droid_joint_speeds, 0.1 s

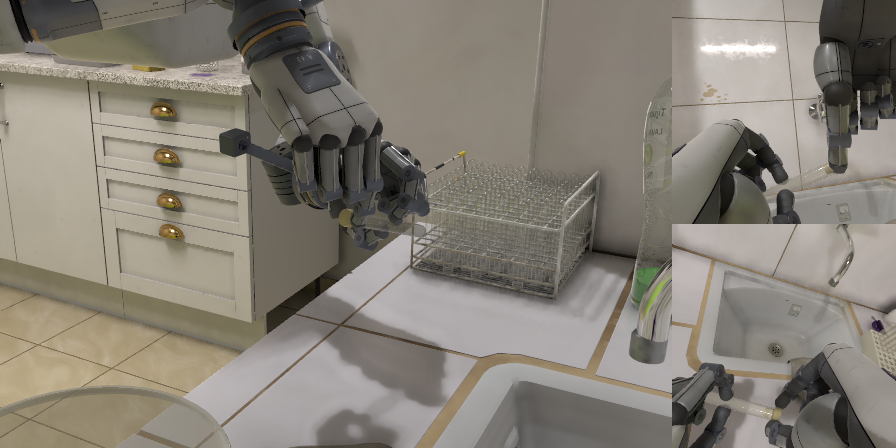R joints 17 60 -29 126 32 -82 75, 416 -242 156, 2 16 -99, 90 -44 -5, 4, tips 15 33 124, 16 60 125, 7 44 67, -10 42 60, -21 40 54. L joints 21 -1 -75 70 -90 -46 142, 442 -195 125, 62 -64 -45, -65 -11 -75, 1, tips 17 -34 106, 19 -55 108, 6 -45 62, -11 -43 56, -22 -41 51. Torso joints 728. Camera 699 -798 358, -44 84 -33, 88 47 1

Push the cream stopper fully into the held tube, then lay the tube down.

[0.00, 0.00, 0.00, 0.00, 0.00, 0.00, 0.00, 0.92, -0.005, -0.023, 0.002, -0.001, 0.028, 0.002, 0.000, 0.000, 0.000, 0.000, 0.000, 0.000, 0.000, 0.000, 0.000, 0.00, 0.00, 0.00, 0.00, 0.00, 0.00, 0.00, 1.00, 0.000, 0.000, 0.000, 0.000, 0.000, 0.000, 0.000, 0.000, 0.000, 0.000, 0.000, 0.000, 0.000, 0.000, 0.000, 0.000]
